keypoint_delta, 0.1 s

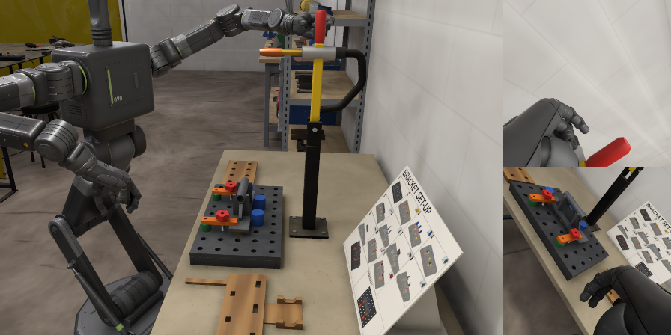R -330 499 927, 0 100 0, 93 0 36, 42, tips 15 18 124, 24 75 125, 6 75 125, -10 40 66, -22 39 59. L 183 89 1254, -10 2 -99, -99 0 10, 36, tips 15 -12 124, 15 -81 125, 6 -43 74, -10 -40 66, -21 -39 59. Base. Camera 670, 0 39 92, 100 0 0

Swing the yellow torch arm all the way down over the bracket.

R500500500t500500500m500500500r500500500l500500500 L502498499500495498509496499t500500500i500500500m500500500r500500500l500500500 B500500500
